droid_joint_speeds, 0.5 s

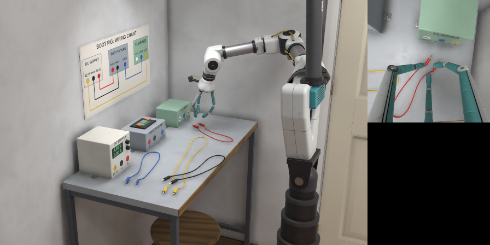R joints 119 64 -124 92 -93 67 -42, 615 -406 76, 28 -12 -95, -34 -94 1, 29, tips 0 -21 200, 18 11 199, -18 11 199. Torso joints 304. Base. Camera -356 1669 914, 42 -83 -36, -89 -45 -1

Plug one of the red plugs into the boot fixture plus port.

[-0.14, 0.00, 0.07, -0.06, -0.01, -0.05, -0.06, 0.83, 0.000, 0.000, 0.000, 0.000, 0.000, 0.000, 0.000, 0.000, 0.000, -0.002, 0.000, 0.000, 0.000]
